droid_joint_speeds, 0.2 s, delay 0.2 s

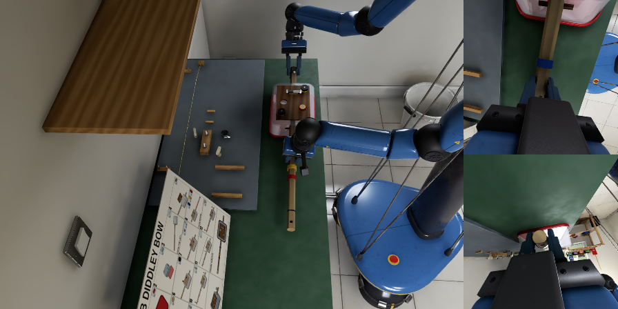R joints 52 22 58 32 -106 55, 403 -448 53, 15 64 -75, -96 26 2, 29. L joints -25 16 73 14 -78 -83, 512 -45 52, 9 -30 -95, -95 26 -17, 23. Torso joints 816. Base. Camera 755 706 1142, -4 -60 -80, -98 16 -8

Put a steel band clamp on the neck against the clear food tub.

[-0.06, -0.07, 0.11, 0.03, 0.00, 0.07, 0.73, 0.00, 0.00, 0.00, 0.00, 0.00, 0.00, 0.87, 0.000, 0.000, 0.000, 0.00]
